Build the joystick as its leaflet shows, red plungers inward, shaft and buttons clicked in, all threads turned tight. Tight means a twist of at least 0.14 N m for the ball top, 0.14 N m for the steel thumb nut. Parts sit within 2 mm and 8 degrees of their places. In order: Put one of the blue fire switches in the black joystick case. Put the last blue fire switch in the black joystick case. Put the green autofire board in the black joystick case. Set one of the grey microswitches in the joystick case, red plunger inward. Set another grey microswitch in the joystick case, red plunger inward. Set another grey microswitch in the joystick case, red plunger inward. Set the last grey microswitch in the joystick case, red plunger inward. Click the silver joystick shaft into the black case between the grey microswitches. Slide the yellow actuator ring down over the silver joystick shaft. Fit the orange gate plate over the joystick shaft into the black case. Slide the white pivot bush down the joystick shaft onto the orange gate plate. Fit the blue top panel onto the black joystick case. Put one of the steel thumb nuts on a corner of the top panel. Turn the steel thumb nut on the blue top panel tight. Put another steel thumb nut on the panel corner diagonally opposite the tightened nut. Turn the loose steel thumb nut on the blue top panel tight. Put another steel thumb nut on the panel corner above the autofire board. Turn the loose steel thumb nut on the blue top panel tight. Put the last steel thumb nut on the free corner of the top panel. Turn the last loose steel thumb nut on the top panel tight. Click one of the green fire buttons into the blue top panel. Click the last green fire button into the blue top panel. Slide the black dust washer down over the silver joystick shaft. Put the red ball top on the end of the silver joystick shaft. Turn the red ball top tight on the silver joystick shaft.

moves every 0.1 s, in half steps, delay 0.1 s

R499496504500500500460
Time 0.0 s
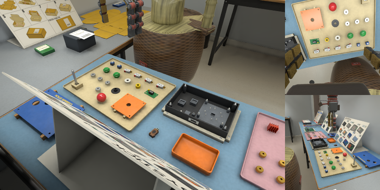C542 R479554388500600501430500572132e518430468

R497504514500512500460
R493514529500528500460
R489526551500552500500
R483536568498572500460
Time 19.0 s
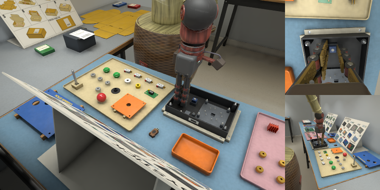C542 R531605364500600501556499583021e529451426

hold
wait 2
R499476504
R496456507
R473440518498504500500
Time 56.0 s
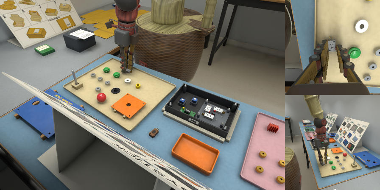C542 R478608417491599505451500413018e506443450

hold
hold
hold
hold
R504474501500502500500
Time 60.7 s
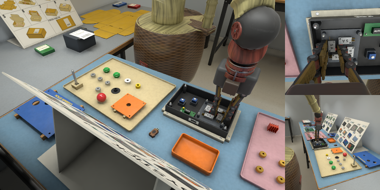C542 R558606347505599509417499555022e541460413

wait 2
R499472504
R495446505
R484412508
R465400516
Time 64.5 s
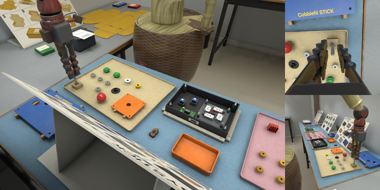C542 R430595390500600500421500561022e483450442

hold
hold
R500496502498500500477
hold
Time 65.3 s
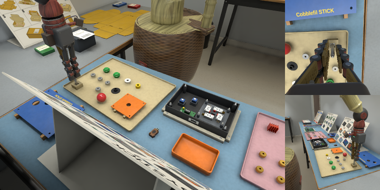C542 R430596390500600500421500561011e482451441

hold
hold
hold
hold
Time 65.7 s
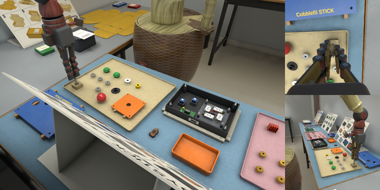C542 R430596390500600500421500561007e482451441

hold
hold
R499482504
R503464503
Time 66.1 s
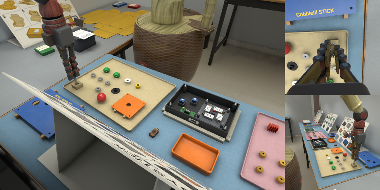C542 R431596390500600500421500561007e483451442

R515442499
R534434494
R566438481
R598454469500498500500
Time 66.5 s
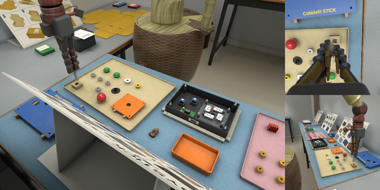C542 R433587389500600500421500562007e488446445

R618476463
R623490460500498498500
R623496462
R623498462499496496500
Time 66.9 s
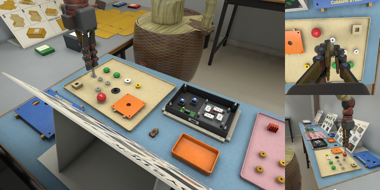C542 R455581381499600500421499561007e500441446

R624498465
R624498465
R625498463500498498500
R625500463
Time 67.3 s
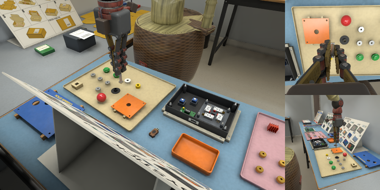C542 R480581373499600500420499559007e510440445

R623500462499498498500
R623498462499498498500
R625498463
R625498463499498496500
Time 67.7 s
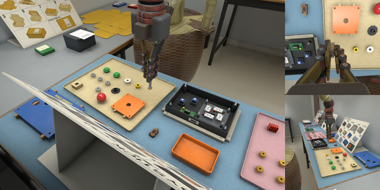C542 R509581364499600501419499558007e522440440

R623498462499496496500
R623498462
R621504462
R616516465500498498500
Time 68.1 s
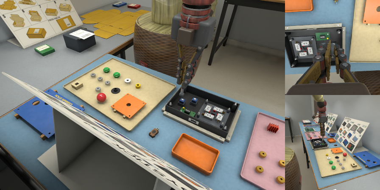C542 R530581357500600501418499557007e528442436

R598534471
R578548478
R544550488
R519538497
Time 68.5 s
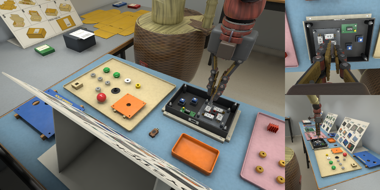C542 R551587350499600501417499556007e537448427

R504524501
R501512502
R500506502
hold
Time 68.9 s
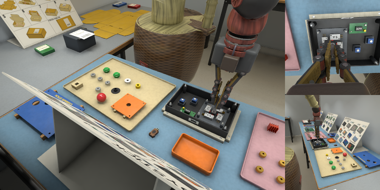C542 R553594349500600501417500556007e539451424

R500498502
hold
hold
R500498502498500500500
hold
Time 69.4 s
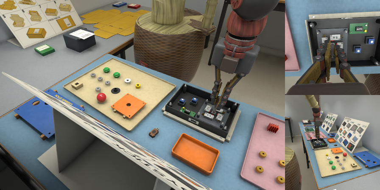C542 R553594349500600501417500556007e539451423

R499502504498500501500
R499506504
R501508504
R501506502
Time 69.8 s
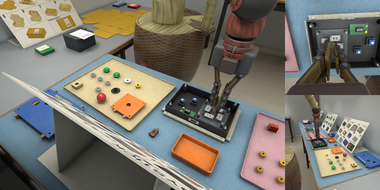C542 R553596349500600500417500556007e539451423

R500502502
R500500502
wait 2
R500506502
R500510502
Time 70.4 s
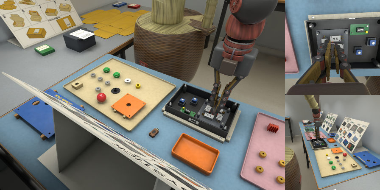C542 R553596349500600500417500556007e539452423

R499516504
R501520504
R501526504
R499530504
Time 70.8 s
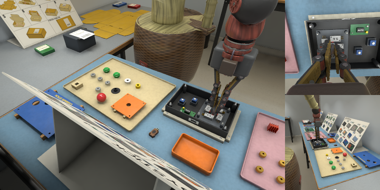C542 R553596349500600500417500556007e539453422

hold
hold
hold
hold
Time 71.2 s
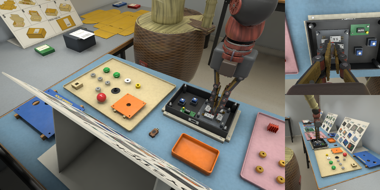C542 R553597349500600500417500556007e539453421

R501516504
R501508504
R501500504
R501494504
R501492504
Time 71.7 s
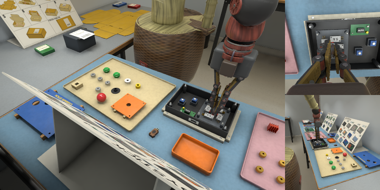C542 R553597349500600500417500556007e539453422

hold
hold
R499492504500500500513
hold
hold
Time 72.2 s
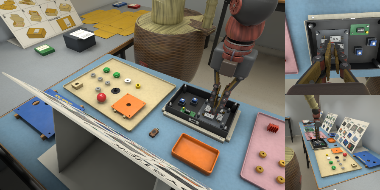C542 R553597349500600500417500556007e539452422

hold
hold
hold
hold
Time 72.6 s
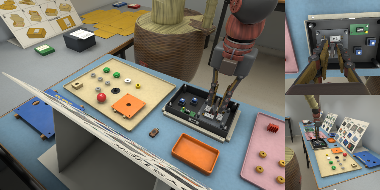C542 R553596349500600500417500556020e539452423

hold
R501476504
R497454505
R477434517
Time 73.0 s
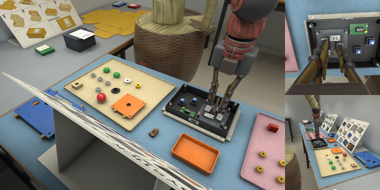C542 R553594349500600500417500556020e539452423

R453434534500500500511
R425450552
R408472564500502500500
R398492570
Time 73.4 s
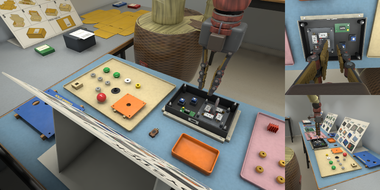C542 R540583358500600499417501556023e532442437

R396496569
R396498569
R396498569501502502500
R398500572
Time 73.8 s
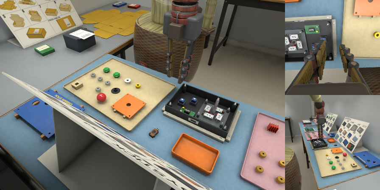C542 R521582370501600499418501557031e526439444

R398506570
R403520567
R411540560501502502500
R429564546
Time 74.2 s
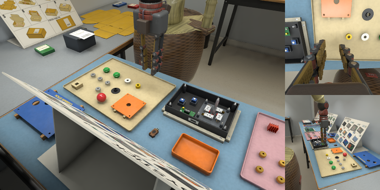C542 R501585384501600499418501557031e519437452

R451582533
R473580518
R489562510
R499534506
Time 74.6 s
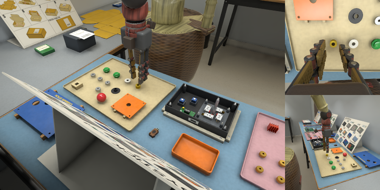C542 R492601389501600500419501558031e512443445

hold
hold
hold
R498510501
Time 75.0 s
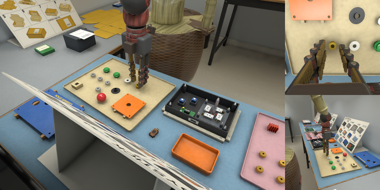C542 R492604390500600500419500558031e511445442

R498518500
R500516502
R500506500
hold
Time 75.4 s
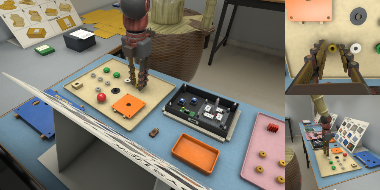C542 R492607389500600500419500558031e510447439

hold
R500496502500500500481
hold
hold
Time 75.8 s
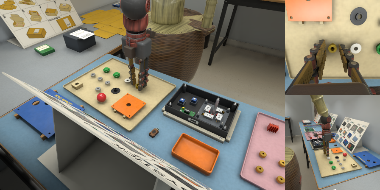C542 R492607389500600500419500558030e510447439

hold
hold
hold
hold
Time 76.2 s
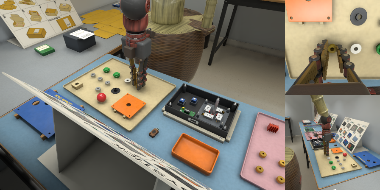C542 R492607389500600500419500558018e510447439

R499496504500500500492
hold
hold
R501498502
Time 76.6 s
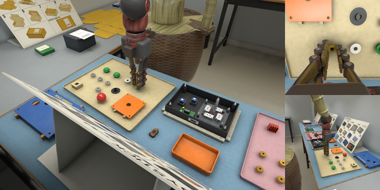C542 R492607390500600500419500558017e510447439

hold
hold
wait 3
R501472502
R504446501
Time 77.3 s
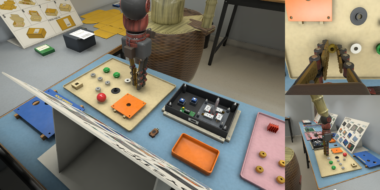C542 R492607390500600500419500558017e510446440

R512414495
R528400488
R550400471
R570418458
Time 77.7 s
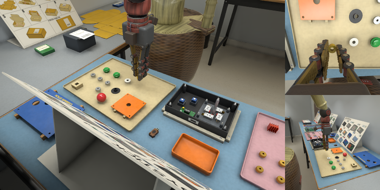C542 R495593388499600500419500558017e515440449

R588446445500498498500
R600472438
R607488436500498498500
R608496436
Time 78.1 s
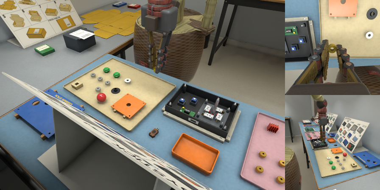C542 R511581377499600500418499558017e522437451

R608498438499498498500
R608498438499498498500
R606500438499496498500
R604504439
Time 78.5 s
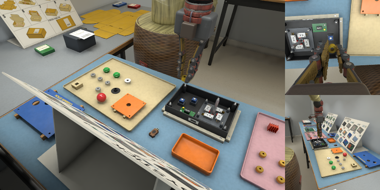C542 R535580362499600501417498556017e531441438

R592512446
R575520457
R547526475
R521526489
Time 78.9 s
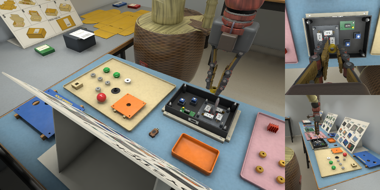C542 R551583352499600501417499556017e537445431

R506520499
R501512502
R501504502
hold
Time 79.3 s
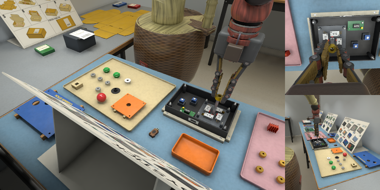C542 R554588351500600500417500556017e539448428

hold
hold
R499498504
R497498503500502500500
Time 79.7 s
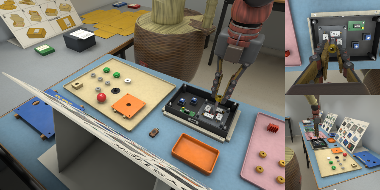C542 R554588350500600500417500555017e539448427

R499500504500512500500
R499500504500524500500
R501500504500532500500
R499500504500532500500
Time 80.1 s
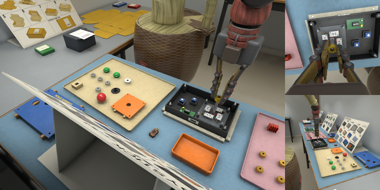C542 R554589351500600500424499564017e539448427

R500500502500532500500
R500500502500530500500
R501500502500520500500
hold
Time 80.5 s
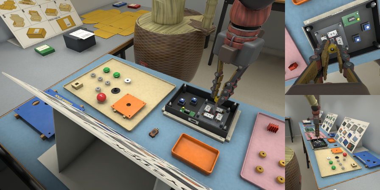C542 R554589351500600501439499580017e539449427

hold
R499496504
hold
hold
R499516504
